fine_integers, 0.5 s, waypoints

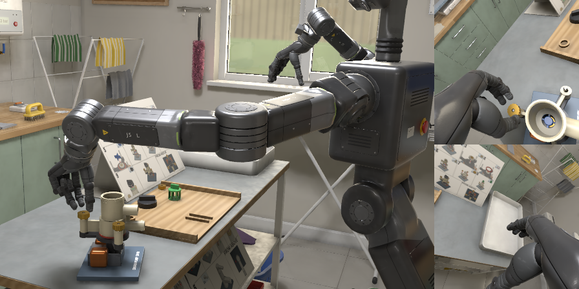R 392 -190 370, 0 0 -100, 100 0 0, 96, tips 15 -12 123, 21 106 124, 4 106 125, -13 107 122, -28 104 102. L 404 635 147, -11 -9 -99, -98 15 10, 28, tips 19 -25 124, 23 -69 125, 5 -68 125, -10 -41 59, -22 -41 53. Base. Camera -452 1282 539, 59 -77 -23, -79 -61 4
39210,-19032,36960,-22210,-22203,25,9600,1495,-1202,12307,2112,10563,12425,395,10632,12533,-1254,10667,12163,-2814,10435,10223,40448,63548,14721,19569,-22755,-108,2801,1884,-2515,12440,2350,-6861,12511,526,-6770,12455,-1032,-4127,5884,-2219,-4069,5333,0,0,0

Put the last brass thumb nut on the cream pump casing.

39278,-18989,36953,-22201,-22195,6,9600,1492,-1201,12307,2112,10562,12425,394,10631,12533,-1255,10666,12164,-2814,10435,10224,40617,63726,16376,19564,-22742,-107,3017,1525,-2450,12436,2348,-6884,12509,627,-7045,12461,-1027,-4040,6556,-2180,-3977,5776,-8,32,4
